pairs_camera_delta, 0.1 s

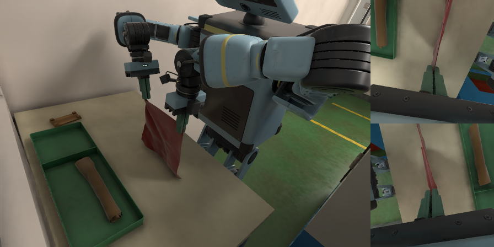R -141 -101 774, 8 95 31, -77 26 -58, 3. L -13 15 659, -15 82 55, 77 -25 59, 2. Base. Camera 1465, 15 -82 -55

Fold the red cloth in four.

R: position x=-31 y=+36 z=-2 rotation rx=+0.1 ry=-0.1 rz=+0.3 grip=+1 | L: position x=-31 y=+37 z=-2 rotation rx=+0.2 ry=+0.0 rz=+0.1 grip=-2 | base forward=+0 left=+0 turn_left=+0.0
